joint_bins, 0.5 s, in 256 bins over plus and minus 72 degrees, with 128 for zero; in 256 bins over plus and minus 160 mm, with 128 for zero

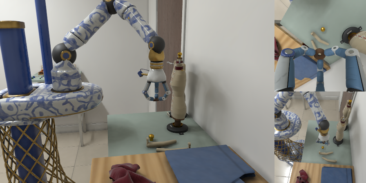R joints -17 42 -49 108 42 50 -70, 480 -152 225, 0 0 -100, 96 28 0, 27, tips 0 -23 132, 18 10 132, -18 10 131. Torso joints 591. Base. Camera 260 -1120 533, 13 96 -26, 99 -14 -2

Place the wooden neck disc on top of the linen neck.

112 124 116 103 119 156 167 21 128 128 128 129 127 128 127 128 128 128 128 128 128
